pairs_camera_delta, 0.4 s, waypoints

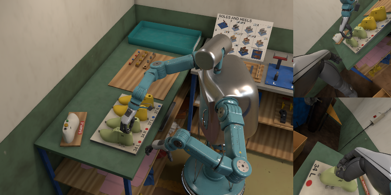R -103 182 1749, -1 74 67, -70 48 -53, 8, tips 15 35 124, 24 57 125, 6 59 125. L 66 287 1536, 3 74 68, 91 26 -32, 96, tips 15 12 123, 21 -106 124, 4 -106 125. Base. Camera 2246, -3 -74 -67

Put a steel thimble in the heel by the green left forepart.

R: position x=+0 y=+1 z=+1 rotation rx=+0.0 ry=-1.2 rz=-1.1 grip=-8 thumb thumb_x=+0 thumb_y=+7 thumb_z=-2 index index_x=+0 index_y=-3 index_z=-1 middle middle_x=+0 middle_y=-4 middle_z=-2 | L: rotation rx=+0.0 ry=-0.1 rz=+0.1 thumb thumb_x=+0 thumb_y=+0 thumb_z=+0 index index_x=+0 index_y=+0 index_z=+0 middle middle_x=+0 middle_y=+0 middle_z=+0 | base forward=+0 left=+0 turn_left=+0.0
